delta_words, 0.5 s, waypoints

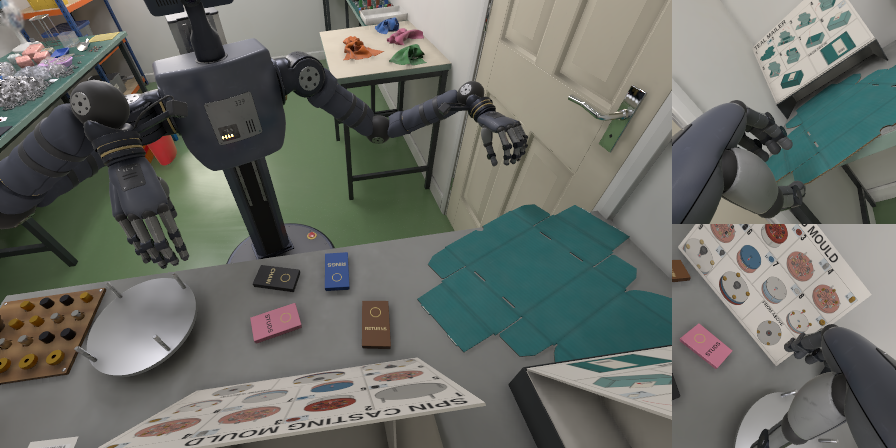R -316 392 385, 0 100 0, 44 0 -90, 96, tips 15 -12 123, 21 106 124, 4 106 125, -13 107 122, -28 104 102. L 393 535 720, 15 80 -58, -26 60 76, 38, tips 15 -22 124, 21 -73 125, 4 -76 125, -12 -74 122, -27 -76 109. Base. Camera 634, -6 71 70, 100 9 0

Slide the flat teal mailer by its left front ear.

R right 0 L right 41 down 89 near 54 tipnear 33 cw 4 tipright 10 close 3t499500500i500501500m500505500r500502500l500502500 B500500500
